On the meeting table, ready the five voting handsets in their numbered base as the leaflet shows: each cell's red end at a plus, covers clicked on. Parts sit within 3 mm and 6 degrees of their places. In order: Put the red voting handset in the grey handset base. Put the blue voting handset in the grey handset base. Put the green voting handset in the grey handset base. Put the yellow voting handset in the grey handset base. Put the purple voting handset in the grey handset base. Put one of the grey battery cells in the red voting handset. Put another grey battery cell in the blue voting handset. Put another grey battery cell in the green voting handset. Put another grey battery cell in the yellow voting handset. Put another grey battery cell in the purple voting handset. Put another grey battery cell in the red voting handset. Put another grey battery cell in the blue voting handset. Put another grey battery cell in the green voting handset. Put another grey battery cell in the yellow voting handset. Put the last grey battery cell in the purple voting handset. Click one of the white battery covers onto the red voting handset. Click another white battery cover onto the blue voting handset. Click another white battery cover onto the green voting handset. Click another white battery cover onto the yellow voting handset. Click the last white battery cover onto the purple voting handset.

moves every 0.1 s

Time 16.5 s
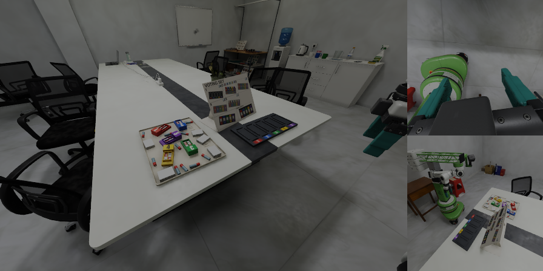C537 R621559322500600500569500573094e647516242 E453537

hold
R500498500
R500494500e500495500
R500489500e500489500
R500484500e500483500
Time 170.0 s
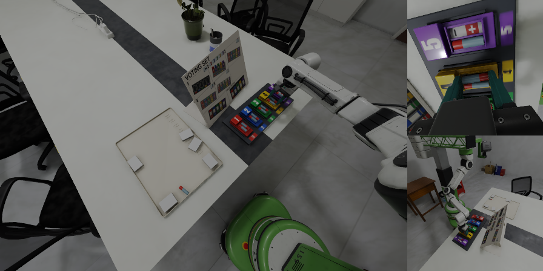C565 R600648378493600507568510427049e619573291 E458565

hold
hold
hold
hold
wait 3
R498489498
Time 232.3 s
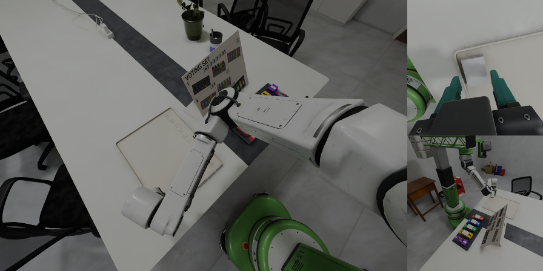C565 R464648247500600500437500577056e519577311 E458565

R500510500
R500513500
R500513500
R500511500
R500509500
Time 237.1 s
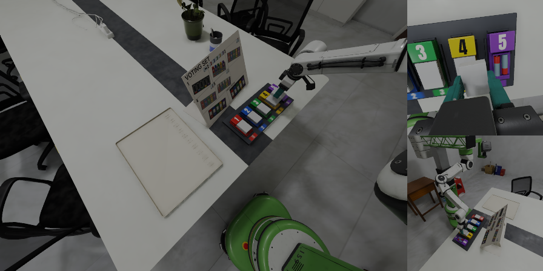C565 R605638381500600510570493571044e626532307 E458565

R530509529501506499500
R517512516
R507509507
R502504502
hold
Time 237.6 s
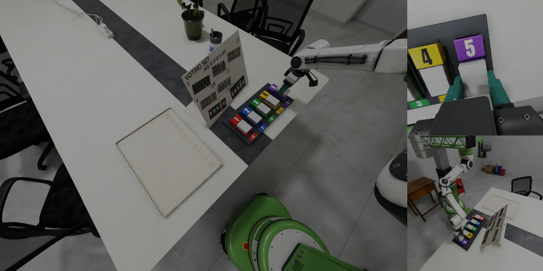C565 R614642390502599511574492567044e621538311 E458565

hold
hold
hold
R500504499
R500508499
R500509499
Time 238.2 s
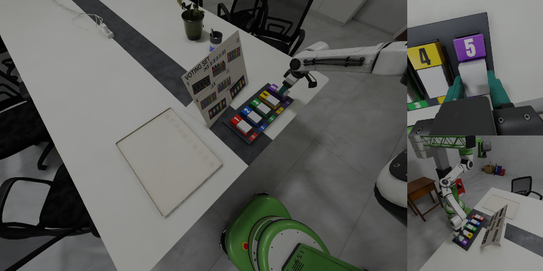C565 R614645390502599511574492567044e621540311 E458565

R500507500
R500504502
R500501504499500500500
R500501503497500500500
R500503501495500501500
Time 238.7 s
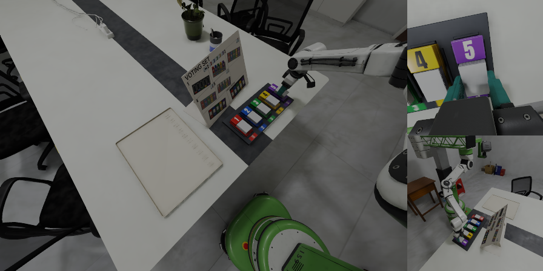C565 R614646391501600508574494567044e618542313 E458565

R500504500494500501500
R500504500494500500500
R500502500496500500500
hold
R500500499
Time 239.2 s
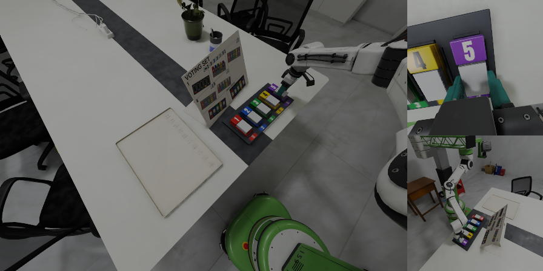C565 R614648391500600501574499568044e613545316 E458565

hold
R500500500
R500504501499500500500
R499507501
R499508500
R500510500
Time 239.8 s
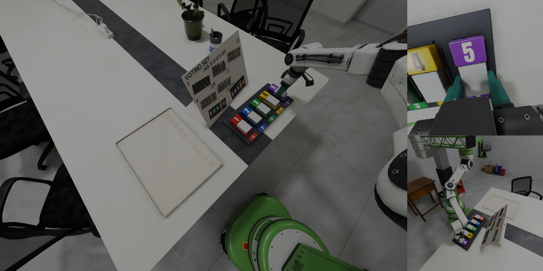C565 R614649391500600500574500568044e612546317 E458565

R499511500
R499511500
R499507500
R499503500
R500499500
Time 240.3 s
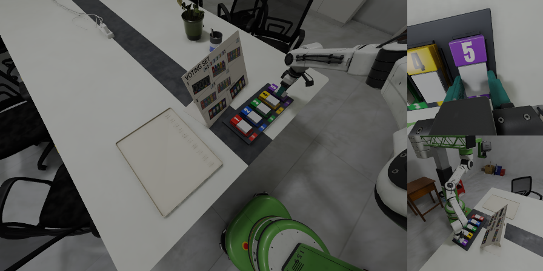C565 R614649391500600500574500568044e612546317 E458565

R500496500e501495502
R500495500
hold
hold
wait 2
R500502500
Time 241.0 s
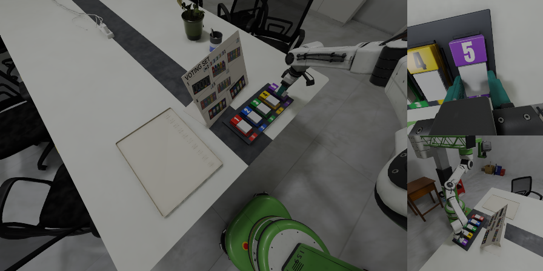C565 R614648391500600500574500568044e612545317 E458565

R500504500499500500511
R500503500
hold
hold
hold
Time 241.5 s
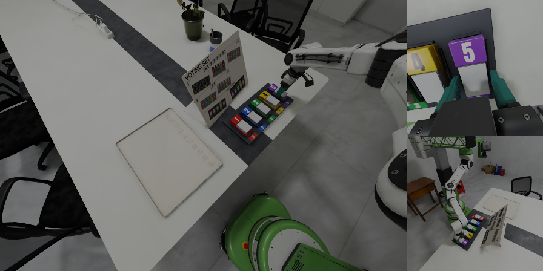C565 R614649391500600499574500568056e611546318 E458565

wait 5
R500500499
hold
hold
hold
R500487500
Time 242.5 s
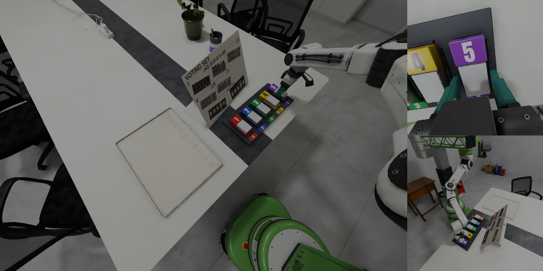C565 R614649391500600499574501568055e611546318 E458565

R499473499
R497457493e524463489
R490448485500500500524e528453486
R484448473e530451479
R478456465e526456477
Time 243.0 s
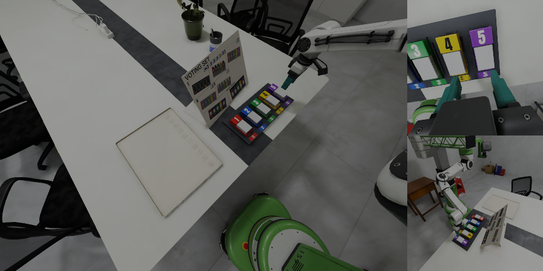C565 R610628385501600500574500568055e624527311 E458565

R480469468
R486480477
R492491488
R497497496
hold
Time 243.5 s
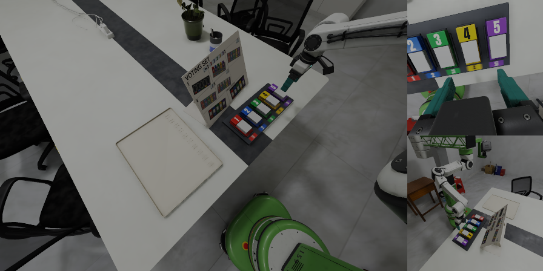C565 R604618374501600499574500568079e629517305 E458565

hold
hold
hold
hold
hold
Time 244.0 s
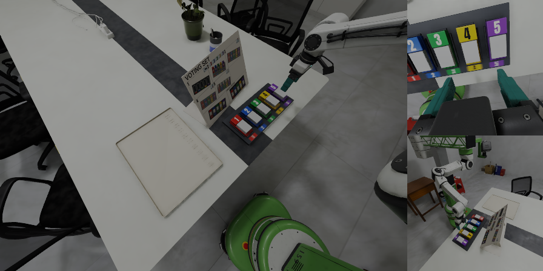C565 R603618374501600499574500568079e629517305 E458565

hold
hold
hold
hold
hold
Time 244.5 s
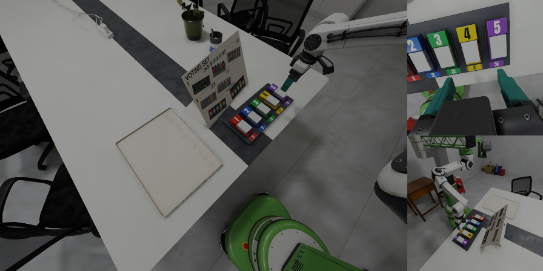C565 R603618375501600499574500568079e629517305 E458565

done
